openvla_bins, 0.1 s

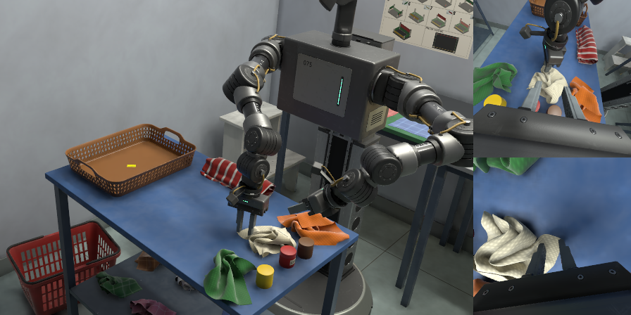R 26 215 1595, -10 91 40, -90 -25 35, 26. L 167 133 1446, -60 29 75, 68 -30 67, 40. Base. Camera 947, 7 -88 -47

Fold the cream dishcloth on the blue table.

128 129 128 128 128 128 60 128 128 128 128 128 128 93 128 128 128
